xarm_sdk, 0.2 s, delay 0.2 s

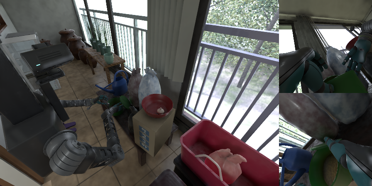R 527 225 161, 30 93 -23, 82 -37 -43, 26, tips 55 104 75, 24 144 97, 7 145 111, -18 145 98. L 518 334 137, 58 -75 -31, -20 24 -95, 45, tips 15 -17 125, 21 -77 126, 4 -77 125, -12 -78 122. Base. Camera 72 -625 1002, 55 57 -61, 69 -72 -4
right.set_servo_cartesian([527.3, 224.7, 161.2, -117.5, -60.7, 6.6])
right.set_gripper_position(226)
right.move_thumb(55.2, 103.8, 74.9)
right.move_index(24.1, 143.7, 96.9)
right.move_middle(7.1, 144.9, 111.0)
right.move_ring(-18.0, 145.0, 97.5)
left.set_servo_cartesian([517.9, 334.3, 137.0, -107.9, -0.6, -142.0])
left.set_gripper_position(400)
left.move_thumb(14.7, -16.9, 124.8)
left.move_index(20.8, -77.2, 125.6)
left.move_middle(4.1, -77.1, 124.7)
left.move_ring(-12.2, -77.8, 121.6)
base.move(0.0, 0.0, 0.0)

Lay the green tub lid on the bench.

right.set_servo_cartesian([527.6, 225.2, 161.4, -117.5, -60.8, 6.7])
right.set_gripper_position(249)
right.move_thumb(55.4, 104.2, 75.1)
right.move_index(26.5, 143.6, 96.9)
right.move_middle(4.9, 153.4, 102.3)
right.move_ring(-18.0, 144.6, 97.9)
left.set_servo_cartesian([519.9, 338.5, 131.7, -108.0, -0.6, -141.9])
left.set_gripper_position(397)
left.move_thumb(15.4, -17.0, 125.0)
left.move_index(20.7, -77.2, 124.9)
left.move_middle(4.1, -77.2, 124.8)
left.move_ring(-12.2, -77.9, 121.5)
